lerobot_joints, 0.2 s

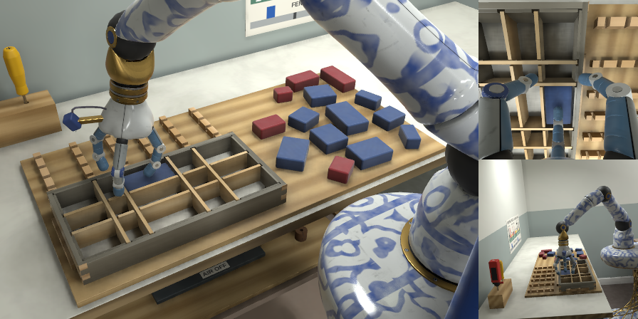R joints -51 44 -25 88 35 50 41, 491 342 873, 0 19 -98, 87 -49 -10, 73, tips 0 -45 146, 39 22 146, -39 22 146. Torso joints 506. Base. Camera -208 515 1427, 69 -40 -60, -50 -87 0
{"j1.pos": -51.2, "j2.pos": 43.5, "j3.pos": -25.0, "j4.pos": 88.3, "j5.pos": 34.9, "j6.pos": 50.1, "j7.pos": 40.6, "grip.pos": 51, "thumb_x.pos": 0.0, "thumb_y.pos": -44.6, "thumb_z.pos": 146.4, "index_x.pos": 38.7, "index_y.pos": 22.3, "index_z.pos": 146.3, "middle_x.pos": -38.5, "middle_y.pos": 22.2, "middle_z.pos": 146.3, "t1.pos": 505.9, "forward.pos": 0.0, "left.pos": 0.0, "turn_left.pos": 0.0}

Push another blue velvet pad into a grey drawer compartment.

{"j1.pos": -50.7, "j2.pos": 40.0, "j3.pos": -25.5, "j4.pos": 90.8, "j5.pos": 33.3, "j6.pos": 50.9, "j7.pos": 38.6, "grip.pos": 52, "thumb_x.pos": 0.0, "thumb_y.pos": -44.4, "thumb_z.pos": 146.4, "index_x.pos": 38.5, "index_y.pos": 22.2, "index_z.pos": 146.3, "middle_x.pos": -38.9, "middle_y.pos": 22.6, "middle_z.pos": 146.3, "t1.pos": 506.0, "forward.pos": 0.0, "left.pos": 0.0, "turn_left.pos": 0.0}
